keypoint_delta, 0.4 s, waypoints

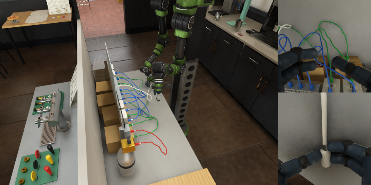R 103 1230 1484, 2 100 8, -96 0 28, 7, tips 0 -12 126, 12 12 129, -12 14 130. L 109 878 942, -4 98 18, 6 18 -98, 23, tips 0 20 130, 12 -19 130, -12 -19 131. Base. Camera 1229, -1 66 75, 100 2 0

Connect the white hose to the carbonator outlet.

R500486500492500502506500497t500514490i500487493m500485492 L500500500499500503499502494t500500500i500500500m500500500 B500500500
